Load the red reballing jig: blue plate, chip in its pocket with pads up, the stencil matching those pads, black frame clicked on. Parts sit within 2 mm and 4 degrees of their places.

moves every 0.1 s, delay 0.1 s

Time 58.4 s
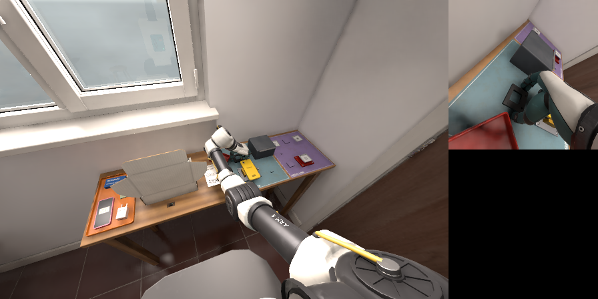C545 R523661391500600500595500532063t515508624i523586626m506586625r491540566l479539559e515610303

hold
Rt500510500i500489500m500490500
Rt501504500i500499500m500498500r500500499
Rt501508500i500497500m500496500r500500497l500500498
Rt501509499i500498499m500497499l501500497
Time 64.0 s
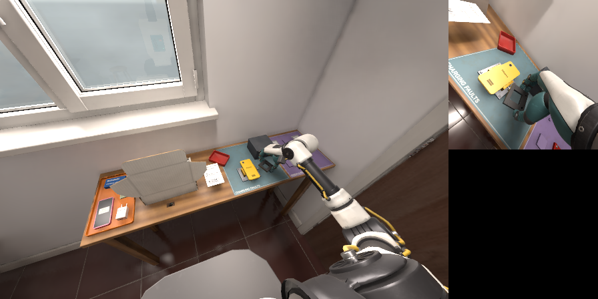C545 R556645369500600500433500574052t515514624i524581625m506580625r490542556l478541551e596609277

R523507505500481500500
R524507507500481500500
R524508507500481500500
R524508507500481500500
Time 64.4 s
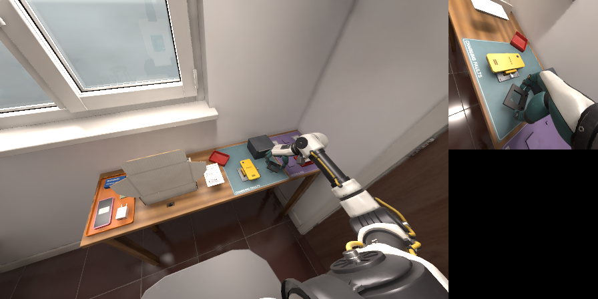C545 R567649371500600500415500553052t514514625i524581625m506581625r490543556l478542551e598603281

R523508507500481499500
R521509506500482499500
R518510505500485500500
R510512502500490500500
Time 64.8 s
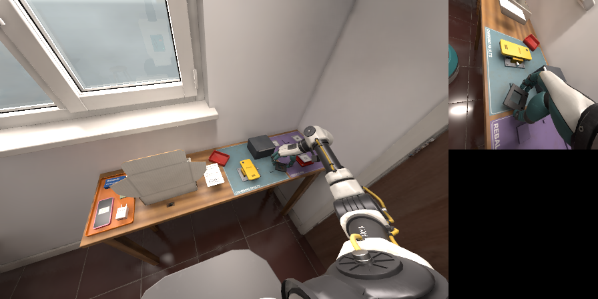C545 R577654374500600500404500528052t514514625i524581625m506581625r490543556l478542551e590603292

R504513500
R500510498
R500505498t501509499
hold
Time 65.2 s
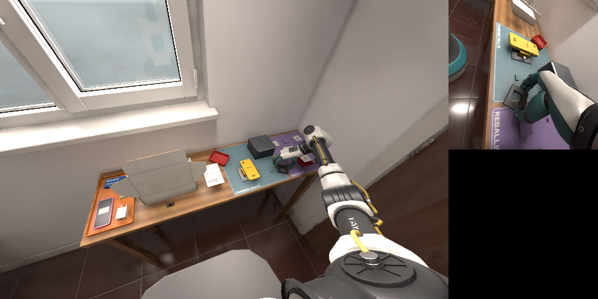C546 R580659375500600500402500519052t514514625i524581625m506581625r490543556l478542551e585603297

R499499499
R499499499
hold
hold
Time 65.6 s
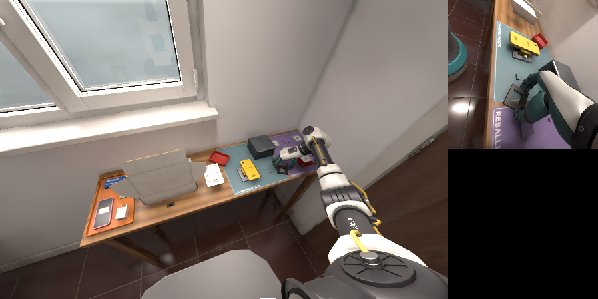C545 R580660375500600500402500519052t514514625i524581625m506580625r490543556l478542551e584603298

Rt500504499i500498500m500497499
Rt500500501i500499500m500499500
Rt500498500i500502500m500502500
Rt500496500i500505500m500505500
Rt500496500i500505500m500505500
hold
Rt500497500m500503500
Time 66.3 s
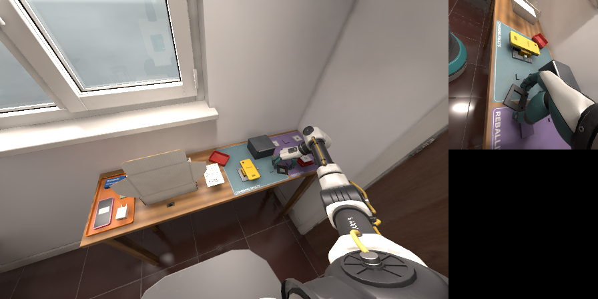C545 R580660375500600500402500519062t514509625i524586625m506585625r490543556l478542551e584603298

hold
R500497498
R499494498
R499488498r500499502l500499502
R499480498500502500500t501500500m500499500r500497503l500499504
R500480498500507500500r500498506l500499503
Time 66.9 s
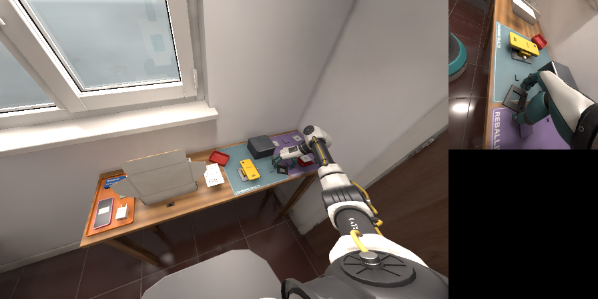C546 R580659375500600500402500519064t514507625i524586625m506587625r490543556l478541551e585603297

R500487498500513500500r500499504l501499505
R499495498500517500500
R499497498501519500500t500501500r500500502l501499504
R499498498501519500500r500500502
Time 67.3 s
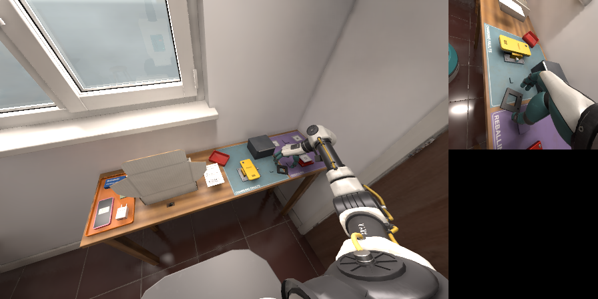C545 R580654375500600499406500535064t515507625i524586625m506586625r490541562l478540557e592602291

R499498497500518500500r500500502
R499498498500518500500r500500502
R499497498500519500500r500500502
R499498498500519500500r500500502
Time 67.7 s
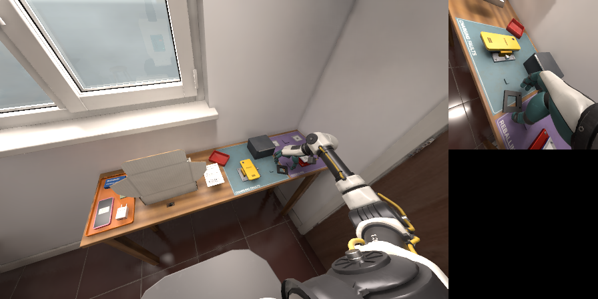C545 R580653375500600500420500560063t515508625i524586625m506586625r490540564l479539559e599601283

R499498498501519500500
R499498498501518500500
R499497497500518500500
R499498498500519500500
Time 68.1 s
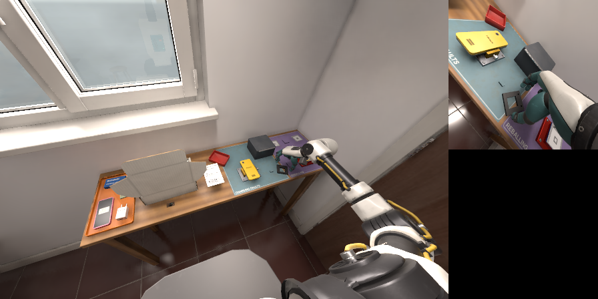C545 R580653374500600500439500579063t515508625i524586625m506586625r490540566l479539559e603600277

R499498498500519500500
R499498498500519500500
R499497498500519500500
R499498498500518500500
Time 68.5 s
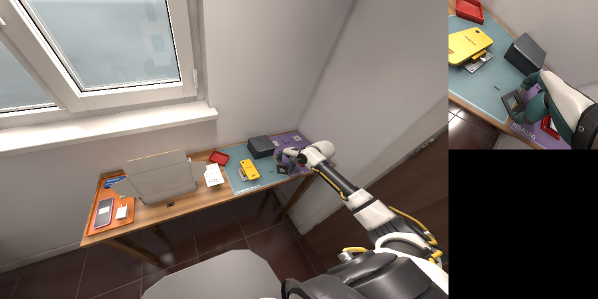C545 R580653374500600500464500593063t515508625i524586625m506586625r490540566l479539559e604601273

R499498498500519500500
R498498498500519500500
R498498498500519500500
R499498499500518500500
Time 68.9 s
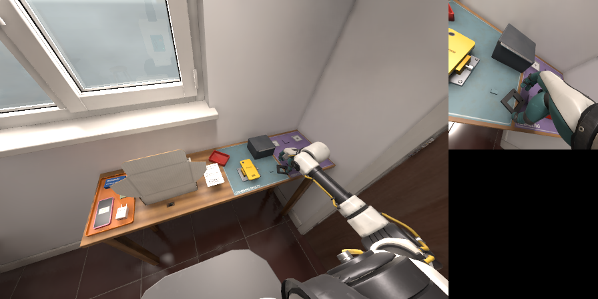C545 R580653373500600500491500600063t515508625i524586625m506586625r490540566l479539559e601606270

R500498499500516500500
R499498498500512500500
R499498498500509499500
R499498499500505499500
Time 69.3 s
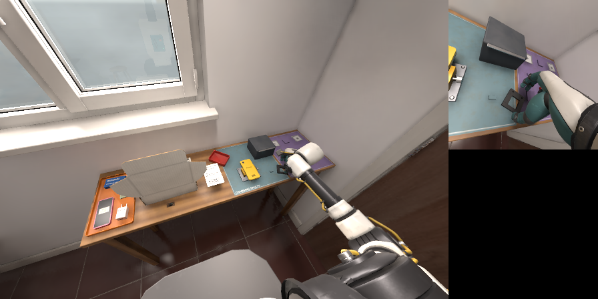C545 R580652373499600500515500599063t515508625i524586625m506586625r490540566l479539559e597612270

R499499500500502500500
hold
hold
R499498499
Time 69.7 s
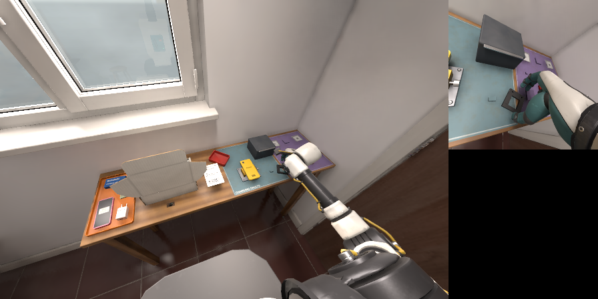C545 R580653373500600500519500598063t515508625i524586625m506586625r490540566l479539559e595613271

R499503499
R499512500
R499517500
R499516500
R499511500
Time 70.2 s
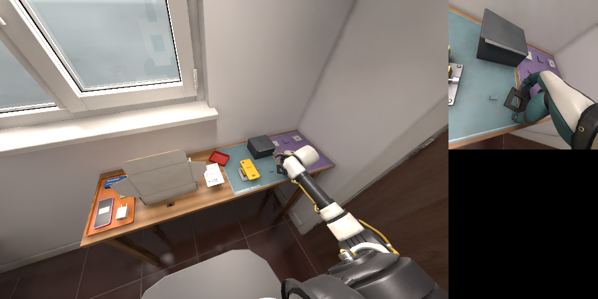C545 R580657373500600500519500598063t515508625i524586625m506586625r490540566l479539559e592616270

R499505500
R499501499
hold
Rm500500501
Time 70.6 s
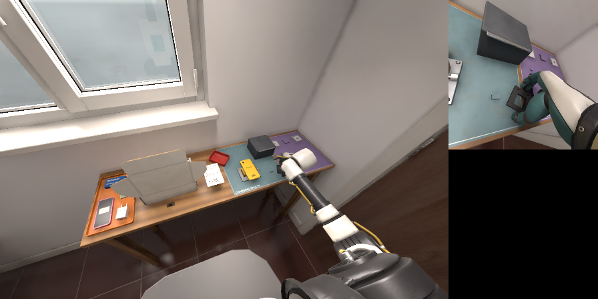C545 R580661374500600500519500598063t515508625i524586625m506586625r490540566l479539559e590618270

Rt500505500i500494500m500494501
Rt500501500i500499500m500499500
Rt500506500i500497500m500497500r500500499l500500499
Rt500509499i500496500m500495499r500500497l501500497
hold
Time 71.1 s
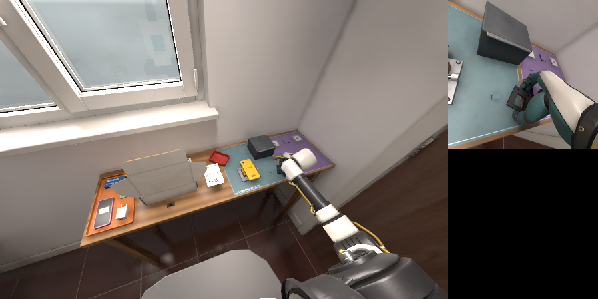C545 R580661373500600500519500598058t515511625i524583625m506584625r490540565l479539559e590618270

Rt500508500i500495500m500495500r500500497
Rt500507500i499494500m500495500r500500497l501500498
Rl500500498
Rt501508499m500495499r500500497l500500498
Rr500500497l500500498
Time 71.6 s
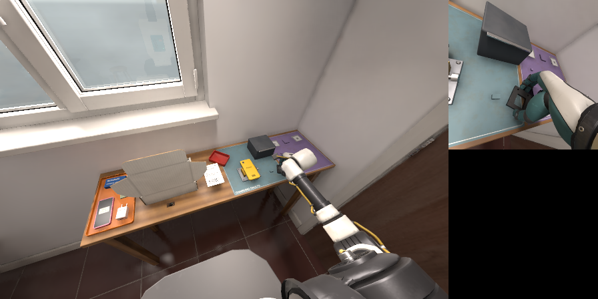C545 R580660374500600500519500598050t515514625i523579626m506580625r490540561l479539555e590618270

hold
R500500499r500501498l500501498
R500497499
R499494499
R499490499t500509499r500501499l500501499
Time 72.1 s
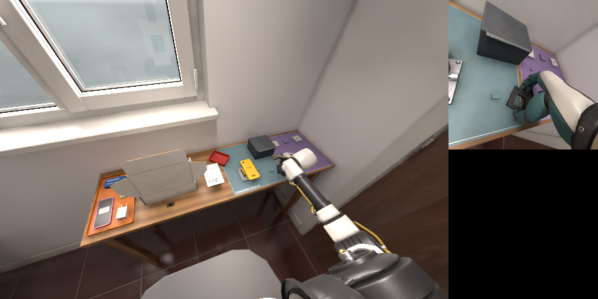C545 R580660373500600500519500598050t515514624i523579626m506579625r490541558l479540552e590617270

R499486499
R499482499
R499479499i500495499r499501499l500501499
R499481500
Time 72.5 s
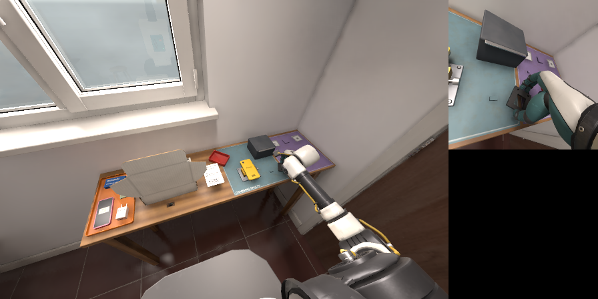C545 R580655373500600500519500598050t515514624i523579626m506579625r490542557l478541551e593615270

R499485499
R500490499
hold
hold
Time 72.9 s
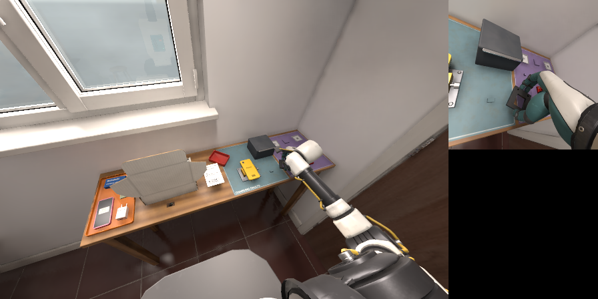C545 R580650373500600500519500598050t515514624i524579625m506579625r490542556l478542551e596612271

hold
R509499504500495500500
R520499510500490500500
R532499516500486500500
R540499519500483500500
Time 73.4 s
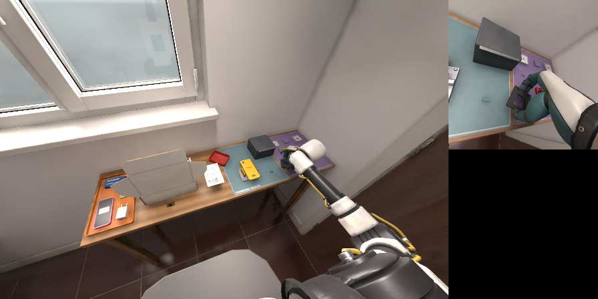C545 R584650375500600499512501599050t515514624i524579625m506579625r490542556l478542551e599608272

R543498521501482500500
R544497521501482500500
R540498519501483500500
R535498516500484500500
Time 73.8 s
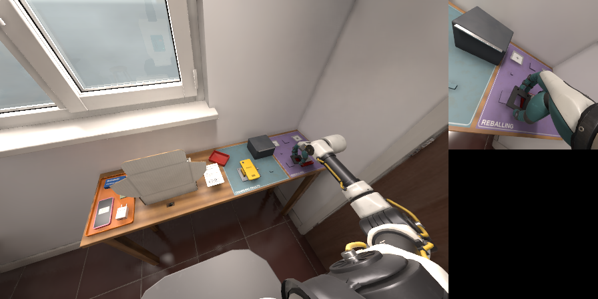C545 R602650384499600499486501599050t515514624i524579625m506579625r490542556l478542551e602600280

R525499512500488499500
R516498507501492499500
R508498502501495499500
hold
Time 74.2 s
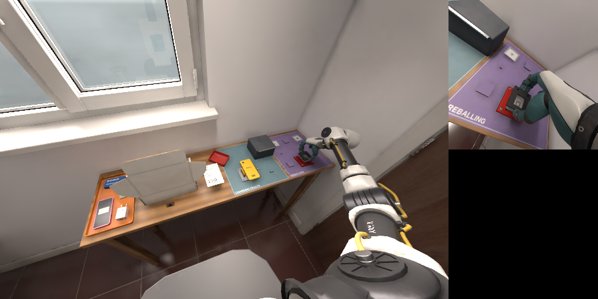C546 R614651390499600500469500595050t515514624i524579625m506579625r490542556l478542551e595596293

R499498498
hold
hold
hold
hold
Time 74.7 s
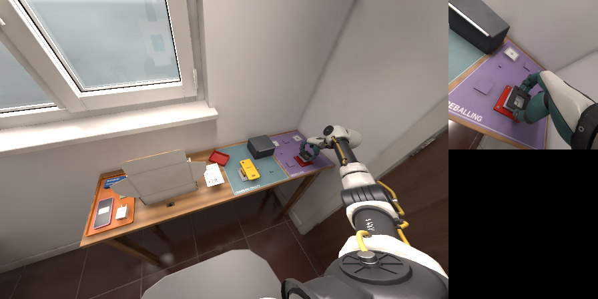C545 R615651390500600500467500594050t515514624i524579625m506579625r490542556l478542551e594596294

R498497497
hold
hold
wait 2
R499500498500501500500
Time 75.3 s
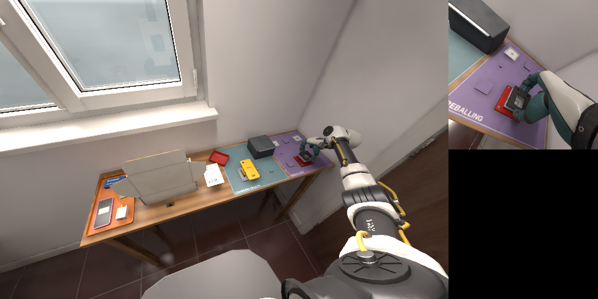C545 R614651390500600500467500594050t515514624i524579625m506579625r490542556l478542551e595596294

R499502498500502500500
R499502498
R499500498
R499499498
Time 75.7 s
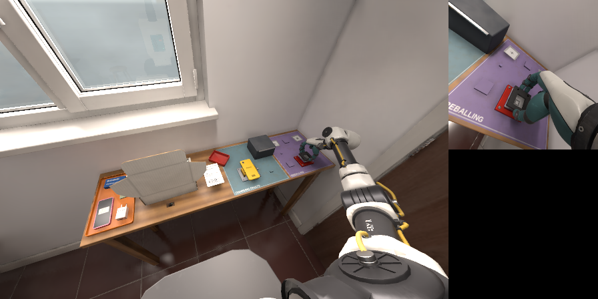C545 R614652390500600500469500595050t515514624i524579625m506579625r490542556l478542551e594597294

R499499498
R499499498
R499499498
hold
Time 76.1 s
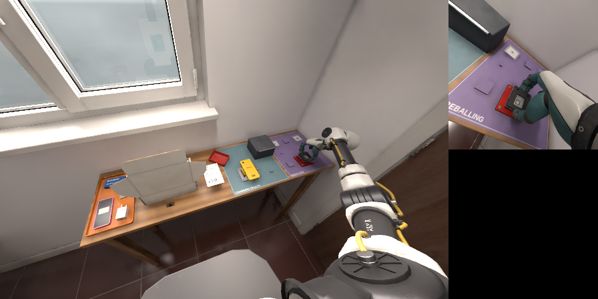C545 R614653390500600500469500595050t515514624i524579625m506579625r490542556l478542551e594597294

R499499498
hold
R499499498
hold
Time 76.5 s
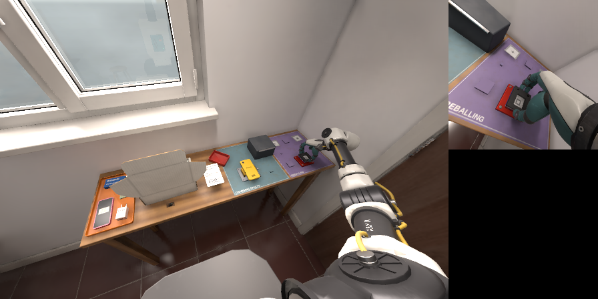C545 R614653390500600500469500595050t515514624i524579625m506579625r490542556l478542551e594597294

hold
hold
R499498498t500506500i500498500m500497500
Rt500501500i500499500m500499500
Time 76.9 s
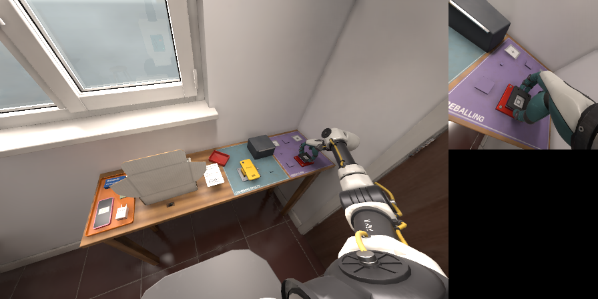C545 R614653390500600500469500595050t515514624i524579625m506579625r490542556l478542551e594597294

Rt500498500i500502500m500502500
Rt500497500i500504500m500504500
Rt500497500i500503500
Rm500501500
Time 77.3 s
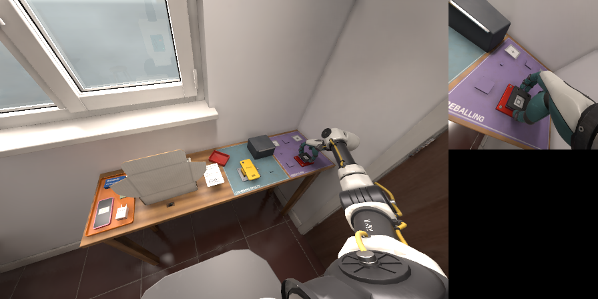C545 R614654390500600500469500595055t515512624i524582625m506582625r490542556l478542551e594597294

Rr500500503l501498504
R499495498m500500501r500499504l500499503
R499493498i500501500m500501500r500500505l501498506
R500490497r500500504
R499490496500499500500r500500504l500500503
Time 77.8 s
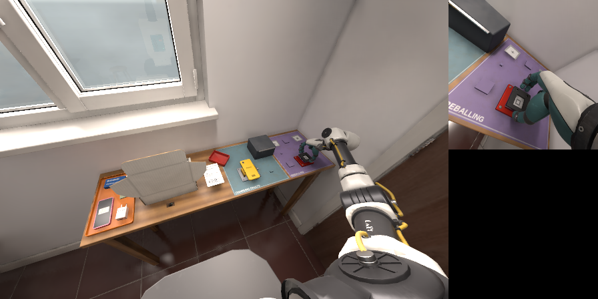C545 R614653390500600500469500595058t515510624i524583625m506583626r490542560l478540554e594597294

Rr500500502l500500502
Rr500500502l500500502
Rt500502500i500497500m500498500r500499503l501499502
Rt500512500i500488500m500488500
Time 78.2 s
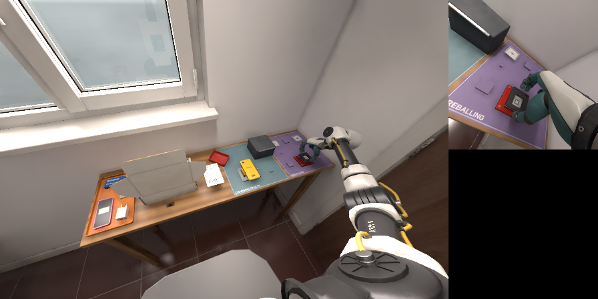C545 R614651390500600500468500595059t515510624i524583625m506584625r490542564l478540558e595596293

Ri500488500
Rt500511500i500488500m500488500
Rt501505499i499497499m500497499r500500499
Rt500499500i500499500m500499500r500499500
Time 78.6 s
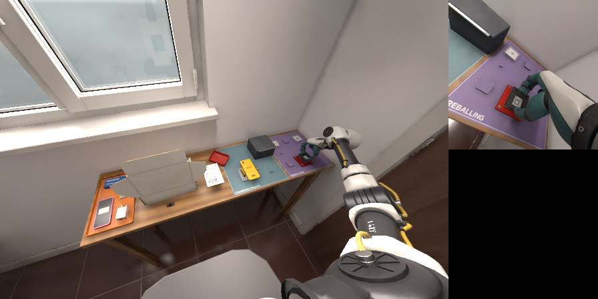C545 R614651390500600500468500595035t515521625i524571625m506572625r490541566l479539560e595596293

Rt500503500i500498500m500498500
Rt501514497i499493499m500492498r500500499l500500499
Rt500501500i500500501m500499500r500500499
Rt501508498i500497499m500497499
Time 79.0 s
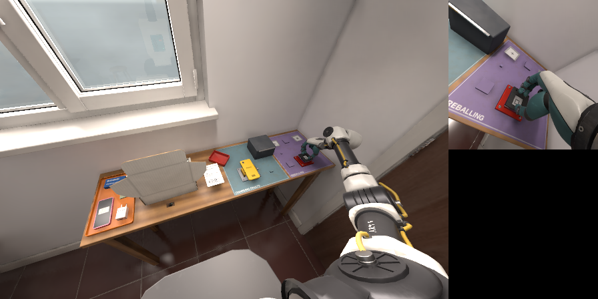C545 R614651390500600500468500595021t515530623i523566625m506566624r490540566l479539559e595596293

Rt499495502i501502501m500502502r500500501l500500501
R500499498t500497501m500501501
R500501498
R499504498
R499505498l501500500
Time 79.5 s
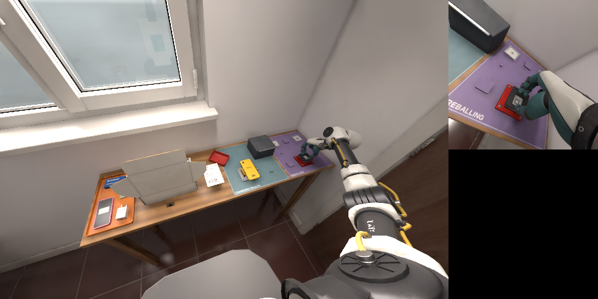C545 R615651390500600500468500595027t515526624i524568626m506568625r490540566l478539560e595596293

R499508498
R499511498
R499513497
R499514497t499501500
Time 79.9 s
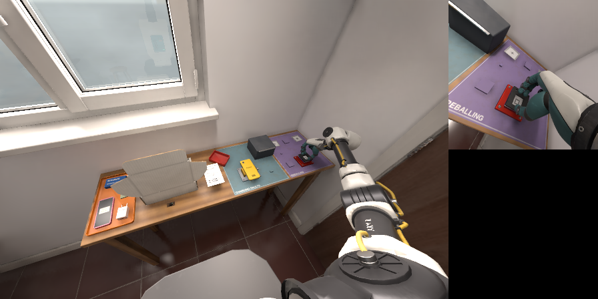C545 R615652391500600501468499595027t515525624i524567625m506568625r490540566l479539560e595596295

R499515497i499502500
hold
hold
hold
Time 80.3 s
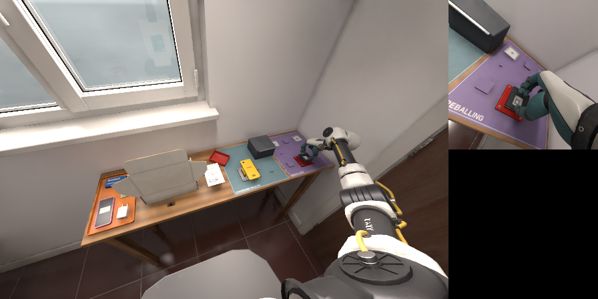C545 R616652391500600501468499595027t515525624i523567625m506568625r490540566l479539560e595596296

Rt500504499i500500501m500499500r500500499
Rt501509498i500497500m500497499r500500497l500500498
R499516497t501514497i499495499m500494499l501500497
R499518497r500500497
R498519498i499495499m500497499r500500497l501501497
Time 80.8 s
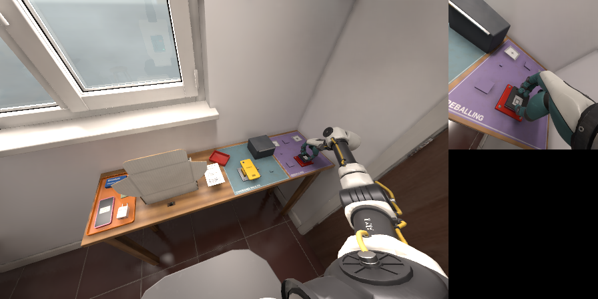C545 R616652391500600501468499595025t516526624i524567625m506565624r490540564l479539558e594596296

R497520499t500510498r500500497
Rt499508499i500497500m500501501r500500497l500500498
Rt499506499i500498500m500502501r500500497l500500498
Rt499505499i500499500m500503501l500500498
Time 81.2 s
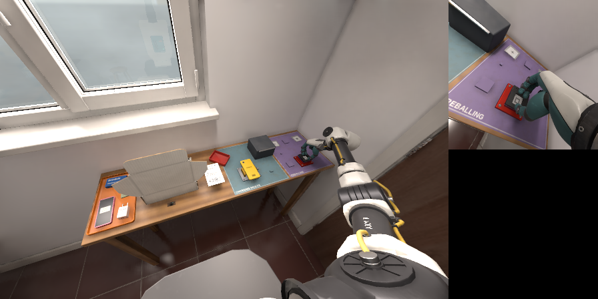C545 R616652392500600500468500595022t516527624i523566625m506562623r490540561l479540555e594596298

Rt499504500r500501498l500501498
Rt499504500i500501500m500502500r500502500l500501500
Rt499507499i500499500
Rt499509499m500499500r500501500l500501500
Rt499510499i500498500m500498500r500501498l500501499
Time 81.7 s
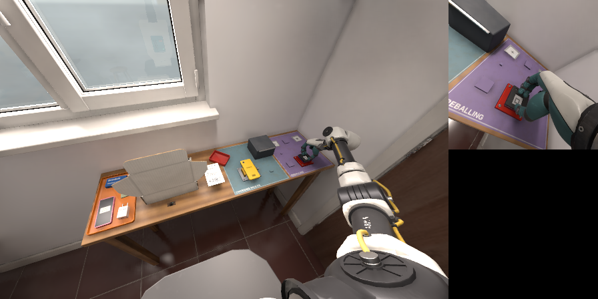C545 R616652392500600500468500595024t517526623i524565624m506565624r490542559l479541553e594596298

Rt500513498i499496500m500497499l500501498
R497520498
Rt499511498i499497500m500499500r499501499
R497515498t499508499i500498500m500502501r499500501l501499501
R497508498t499502500i500502500m500505501l501498503
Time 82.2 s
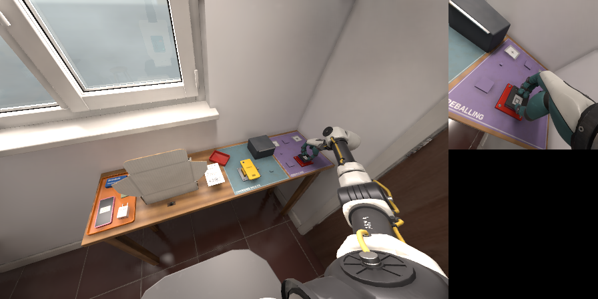C545 R616652392500600500468500595022t516527624i523565625m506562623r490542557l478542551e594596298

R498502498t499498500i501504500m500507501r500499505l500499504
R497496499t499497501i501504501m500505501r500499504l500499504
R497494499t498496501i501504501m500503501
R497493500t499493501i500506501m500506501r500500502
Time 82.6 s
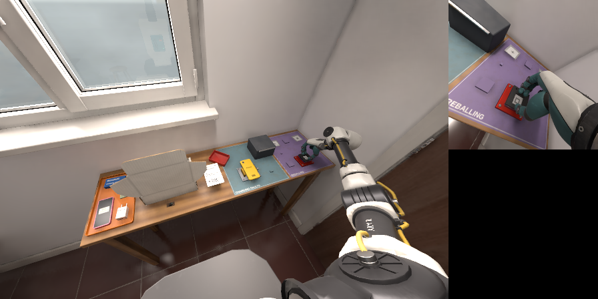C545 R615652390499600499468501595027t516526624i524568625m506568625r490542561l478540555e595596294

Rt500484500i500516500m500516500r500500502l500500502
hold
Rr500500502
Rl501500501
